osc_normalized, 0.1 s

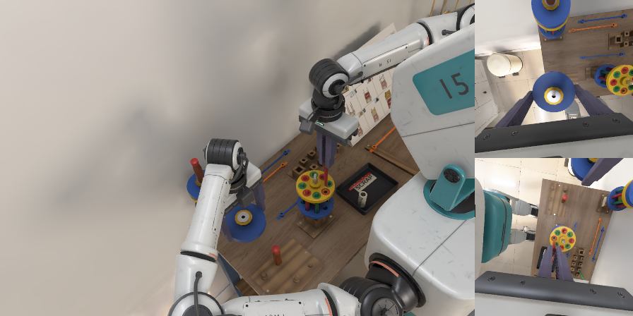R 353 32 1092, 0 0 -100, 99 11 0, 9. L 388 281 1037, 0 0 -100, 11 -99 0, 105. Base. Camera -44 459 1806, 60 -28 -75, -59 -79 -17

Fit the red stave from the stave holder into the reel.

[0.000, 0.001, -0.044, 0.000, 0.000, 0.000, 1.00, 0.000, 0.000, 0.000, 0.000, 0.000, 0.000, -0.49, 0.000, 0.000, 0.000]
